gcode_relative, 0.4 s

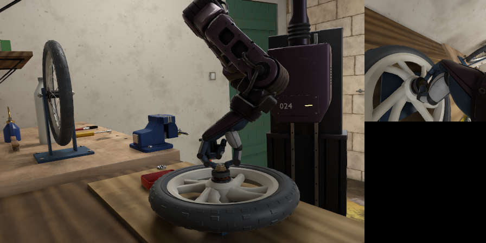R 501 -96 106, 0 0 -100, 30 -95 0, 7, tips 15 25 91, 15 52 92, 5 36 62, -8 34 55, -18 32 50. Base. Camera 1036 119 278, -87 -48 -12, -48 88 -6

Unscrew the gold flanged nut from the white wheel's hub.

G91 G1 X1.8 Y-1.1 Z-0.5 A0.0 B0.1 C29.2 S0.0
M100 (thumb) 0.0 5.9 -2.8
M100 (index) 0.9 -5.2 -4.1
M100 (middle) 0.0 0.0 -3.1
M100 (ring) 0.0 0.1 -2.4
M100 (little) 0.0 -0.1 -1.2
